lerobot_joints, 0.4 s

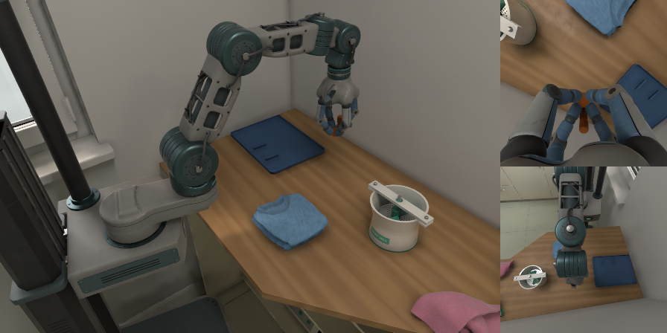R joints 3 -10 26 80 0 75 -81, 653 41 188, 0 0 -100, 3 100 0, 16, tips 0 -17 156, 17 0 157, 0 18 157, -18 0 157. Torso joints 578. Base. Camera 129 -781 793, 24 76 -60, 93 -36 -8
{"j1.pos": 3.4, "j2.pos": -10.3, "j3.pos": 25.6, "j4.pos": 79.6, "j5.pos": 0.4, "j6.pos": 74.9, "j7.pos": -81.5, "grip.pos": 10, "thumb_x.pos": 0.0, "thumb_y.pos": -16.9, "thumb_z.pos": 156.1, "index_x.pos": 17.2, "index_y.pos": 0.0, "index_z.pos": 156.6, "middle_x.pos": 0.0, "middle_y.pos": 18.1, "middle_z.pos": 157.1, "ring_x.pos": -18.0, "ring_y.pos": 0.0, "ring_z.pos": 156.8, "t1.pos": 577.8, "forward.pos": 0.0, "left.pos": 0.0, "turn_left.pos": 0.0}

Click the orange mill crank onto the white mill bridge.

{"j1.pos": 10.1, "j2.pos": -6.8, "j3.pos": 27.4, "j4.pos": 77.0, "j5.pos": 2.1, "j6.pos": 75.6, "j7.pos": -86.9, "grip.pos": 1, "thumb_x.pos": 0.0, "thumb_y.pos": 4.2, "thumb_z.pos": 144.1, "index_x.pos": -15.8, "index_y.pos": 1.0, "index_z.pos": 134.5, "middle_x.pos": 0.0, "middle_y.pos": -16.7, "middle_z.pos": 132.8, "ring_x.pos": 16.0, "ring_y.pos": 1.0, "ring_z.pos": 132.8, "t1.pos": 577.8, "forward.pos": 0.1, "left.pos": 0.0, "turn_left.pos": 0.0}
